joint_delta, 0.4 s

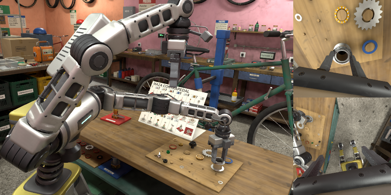R joints 150 -12 -132 38 -15 112 -138, 403 26 497, 0 0 -100, 0 -100 0, 110. L joints 82 25 -83 32 -97 86 130, 612 314 67, 0 0 -100, 83 55 0, 46. Torso joints 406. Base. Camera 448 -691 661, -17 94 -31, 98 19 3

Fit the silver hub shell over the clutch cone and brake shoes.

R501501500503500499500500 L533516502531503537515490 B500500500
